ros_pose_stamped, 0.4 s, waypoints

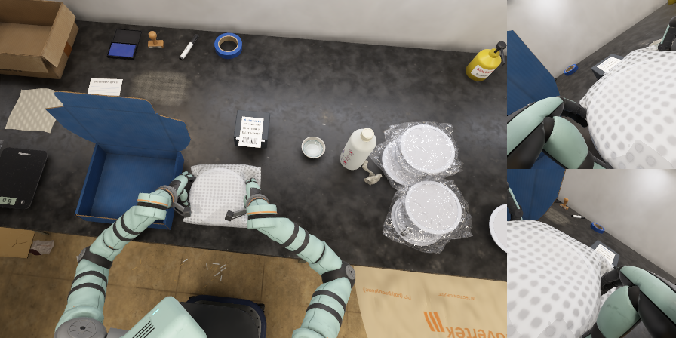R 508 -82 130, 0 26 -97, 100 -1 0, 64, tips 6 0 104, 14 80 105, 3 74 105. L 506 87 134, 1 -26 -97, -100 0 -1, 70, tips 13 2 104, 17 -81 105, 3 -80 105. Base. Camera 191 -144 1185, 36 4 -93, 10 -99 0
right_pose: {position: {x: 0.5075, y: -0.0823, z: 0.1304}, orientation: {x: -0.704, y: -0.698, z: -0.095, w: 0.092}}
right_gripper: {position: 0.0642}
right_thumb: {thumb_x: 0.0064, thumb_y: 0.0003, thumb_z: 0.1037}
right_index: {index_x: 0.0145, index_y: 0.0797, index_z: 0.1049}
right_middle: {middle_x: 0.0030, middle_y: 0.0745, middle_z: 0.1052}
left_pose: {position: {x: 0.5057, y: 0.0869, z: 0.1342}, orientation: {x: 0.700, y: -0.702, z: 0.095, w: 0.088}}
left_gripper: {position: 0.0701}
left_thumb: {thumb_x: 0.0127, thumb_y: 0.0022, thumb_z: 0.1043}
left_index: {index_x: 0.0174, index_y: -0.0807, index_z: 0.1052}
left_middle: {middle_x: 0.0031, middle_y: -0.0802, middle_z: 0.1053}
base: {forward: 0.0000, left: 0.0000, turn_left: 0.000}

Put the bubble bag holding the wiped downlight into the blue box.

right_pose: {position: {x: 0.5087, y: -0.0741, z: 0.1304}, orientation: {x: -0.705, y: -0.697, z: -0.091, w: 0.093}}
right_gripper: {position: 0.0485}
right_thumb: {thumb_x: 0.0125, thumb_y: 0.0027, thumb_z: 0.1044}
right_index: {index_x: 0.0171, index_y: 0.0749, index_z: 0.1061}
right_middle: {middle_x: 0.0033, middle_y: 0.0741, middle_z: 0.1052}
left_pose: {position: {x: 0.5077, y: 0.0871, z: 0.1322}, orientation: {x: 0.697, y: -0.706, z: 0.093, w: 0.090}}
left_gripper: {position: 0.0558}
left_thumb: {thumb_x: 0.0194, thumb_y: -0.0033, thumb_z: 0.1062}
left_index: {index_x: 0.0209, index_y: -0.0770, index_z: 0.1059}
left_middle: {middle_x: 0.0031, middle_y: -0.0804, middle_z: 0.1053}
base: {forward: -0.0003, left: 0.0977, turn_left: 0.002}
